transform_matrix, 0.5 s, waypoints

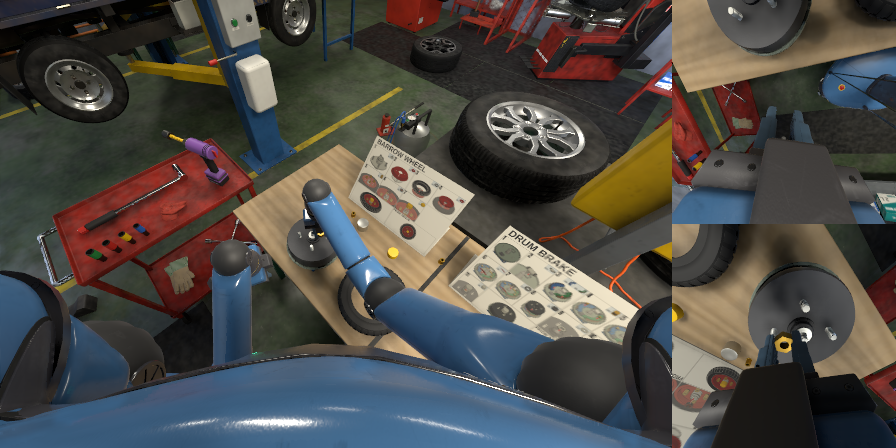R 521 69 164, 4 0 -100, -15 99 0, 23. L 355 220 219, 26 -1 -97, -90 -36 -24, 23. Base. Camera 99 2 892, 53 2 -85, 3 -100 0
right matrix: -0.988 -0.152 0.036 0.521 -0.152 0.988 0.004 0.069 -0.036 -0.001 -0.999 0.164; gripper: 0.023
left matrix: 0.350 -0.901 0.256 0.355 -0.931 -0.364 -0.008 0.220 0.101 -0.235 -0.967 0.219; gripper: 0.023
base: 0.000 0.000 0.000

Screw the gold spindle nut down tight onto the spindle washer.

right matrix: -0.928 -0.373 0.017 0.541 -0.373 0.928 -0.003 0.108 -0.015 -0.009 -1.000 0.159; gripper: 0.000
left matrix: 0.350 -0.901 0.255 0.355 -0.931 -0.364 -0.009 0.220 0.101 -0.234 -0.967 0.219
